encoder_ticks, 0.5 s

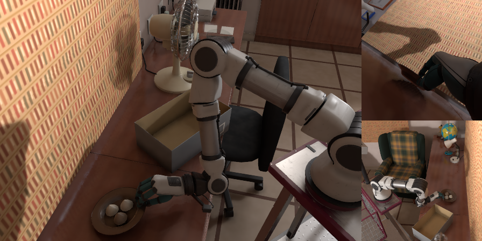R joints 67 72 22 130 -38 -95 -28, 739 -394 765, 77 -27 -58, 55 -19 81, 0, tips 16 36 123, 21 50 124, 3 49 124, -13 48 120. Camera 924 116 1585, -40 -62 -67, -85 52 1
2805,2863,2293,3526,1614,972,1725,0,16,36,123,21,50,124,3,49,124,-13,48,120

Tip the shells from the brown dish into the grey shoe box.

2823,2863,2304,3511,1511,901,1659,0,19,69,108,19,30,113,5,40,119,-12,45,119
